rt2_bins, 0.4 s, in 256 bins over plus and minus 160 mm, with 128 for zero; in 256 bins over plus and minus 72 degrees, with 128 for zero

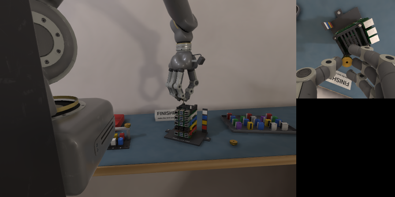R 482 -308 165, 0 0 -100, -49 87 0, 18, tips 0 -19 175, 30 14 176, 0 22 179, -30 13 176. Base. Camera -194 -197 310, 97 5 -23, 5 -100 -4

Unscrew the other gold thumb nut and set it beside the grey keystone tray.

0 128 128 137 128 128 128 250 128 128 128 128 128 128 128 128 128 128 128 128 128 128 128
